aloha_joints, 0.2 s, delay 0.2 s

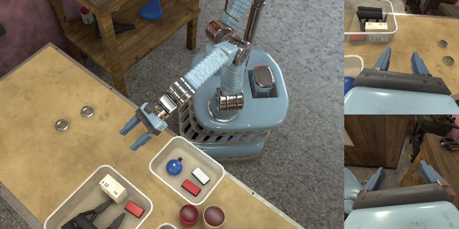R joints -17 -39 -16 115 15 56 104, 340 -271 937, 70 56 -45, 71 -59 38, 94. L joints 93 -23 45 84 26 38 153, 468 548 1003, 75 47 -47, 52 -85 -1, 56. Torso joints 250. Camera 345 1036 1961, -2 -51 -86, -100 4 -1
[1.627, -0.395, 0.778, 1.469, 0.458, 0.667, 2.665, 0.60, -0.290, -0.682, -0.282, 2.011, 0.258, 0.975, 1.813, 1.00, 0.250]

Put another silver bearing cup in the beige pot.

[1.663, -0.356, 1.021, 1.483, 0.462, 0.613, 2.637, 0.60, -0.291, -0.682, -0.283, 2.011, 0.258, 0.975, 1.812, 1.00, 0.251]
